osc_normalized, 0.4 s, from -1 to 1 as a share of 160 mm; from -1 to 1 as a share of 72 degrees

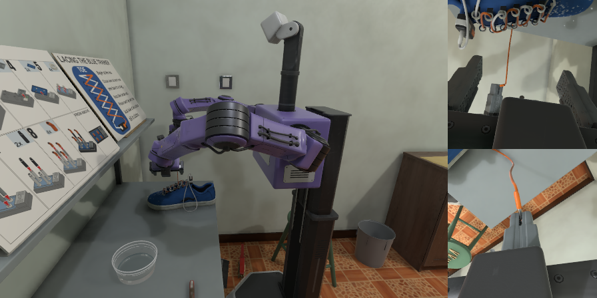R 466 -253 196, 1 -1 -100, 87 -49 1, 2. L 502 -40 176, 3 -77 -64, 100 4 0, 94. Base. Camera 379 862 567, -11 -94 -31, -99 10 2

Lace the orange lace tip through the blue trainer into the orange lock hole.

[-0.066, -0.252, -0.291, 0.003, 0.002, -0.377, 1.00, 0.000, 0.000, 0.000, 0.000, 0.000, 0.000, -1.00, 0.000, 0.000, 0.000]
